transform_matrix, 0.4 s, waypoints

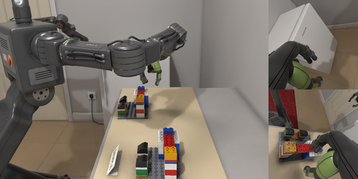R 386 -348 959, -1 -1 -100, -25 97 0, 42, tips 15 18 124, 24 76 126, 6 76 126, -10 40 66, -21 39 59. L 418 302 972, 0 1 -100, -100 -1 0, 42, tips 15 -18 124, 23 -75 125, 6 -75 125, -10 -40 66, -22 -39 59. Base. Camera -263 -1088 1312, 56 74 -36, 78 -62 -5
right matrix: -0.969 -0.246 -0.006 0.386 -0.246 0.969 -0.006 -0.348 0.007 -0.004 -1.000 0.959; gripper: 0.042; thumb: 0.015 0.018 0.124; index: 0.024 0.076 0.126; middle: 0.006 0.076 0.126; ring: -0.010 0.040 0.066; little: -0.021 0.039 0.059
left matrix: 0.011 -1.000 0.002 0.418 -1.000 -0.011 0.010 0.302 -0.010 -0.002 -1.000 0.972; gripper: 0.042; thumb: 0.015 -0.018 0.124; index: 0.023 -0.075 0.125; middle: 0.006 -0.075 0.125; ring: -0.010 -0.040 0.066; little: -0.022 -0.039 0.059
base: 0.000 0.000 0.000

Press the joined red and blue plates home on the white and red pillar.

right matrix: -0.959 0.284 -0.005 0.383 0.284 0.959 -0.005 -0.381 0.004 -0.006 -1.000 1.000; gripper: 0.041; thumb: 0.015 0.019 0.124; index: 0.024 0.075 0.125; ring: -0.010 0.040 0.065
left matrix: 0.011 -1.000 0.002 0.418 -1.000 -0.011 0.009 0.302 -0.009 -0.002 -1.000 0.972; thumb: 0.015 -0.019 0.124; middle: 0.006 -0.075 0.124; little: -0.021 -0.039 0.059
